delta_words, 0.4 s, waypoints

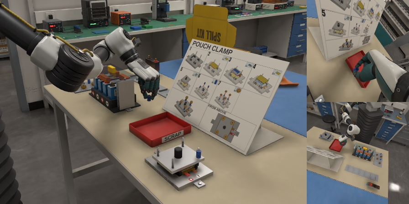R -19 415 1023, 0 100 0, 90 0 -43, 2, tips 15 34 124, 16 58 126, 7 45 63, -10 43 56, -22 42 51. Base. Camera 514, 0 40 92, 100 1 0

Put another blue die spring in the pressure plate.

R right 1 near 1 tipaway 0 close 2t500508498i501491497m500500500r500500500l500500500 B507510471
